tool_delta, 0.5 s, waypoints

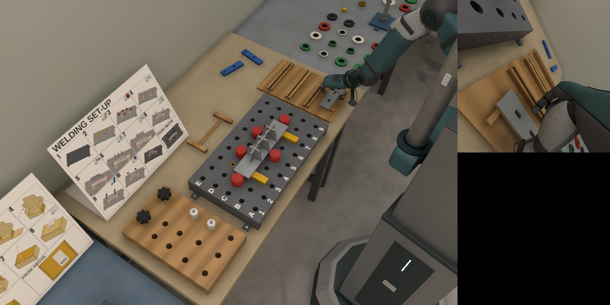R 394 1193 1165, 18 95 27, -83 0 56, 35, tips 15 13 124, 15 81 126, 7 43 75. Base. Camera 2050, 0 80 60, 100 0 0

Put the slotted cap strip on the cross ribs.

R504501510500500500499t500503500i500498500m500500500
